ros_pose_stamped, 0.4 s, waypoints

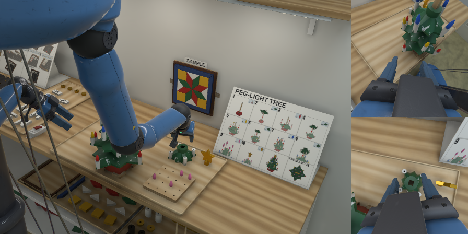R 622 -259 108, 55 11 -83, 20 -98 0, 62. L 407 141 198, 36 -62 -70, -86 -51 0, 62. Base. Camera -604 -678 989, 80 30 -52, 37 -93 4
right_pose: {position: {x: 0.6218, y: -0.2591, z: 0.1078}, orientation: {x: -0.952, y: -0.099, z: -0.290, w: 0.028}}
right_gripper: {position: 0.0616}
left_pose: {position: {x: 0.4073, y: 0.1406, z: 0.1978}, orientation: {x: 0.799, y: -0.458, z: 0.339, w: 0.194}}
left_gripper: {position: 0.0621}
base: {forward: 0.0000, left: 0.0000, turn_left: 0.000}

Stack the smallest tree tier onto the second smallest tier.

right_pose: {position: {x: 0.6200, y: -0.2592, z: 0.0640}, orientation: {x: -0.950, y: -0.102, z: -0.294, w: 0.030}}
left_pose: {position: {x: 0.4070, y: 0.1409, z: 0.1979}, orientation: {x: 0.799, y: -0.458, z: 0.339, w: 0.194}}
base: {forward: -0.0001, left: 0.0000, turn_left: 0.000}
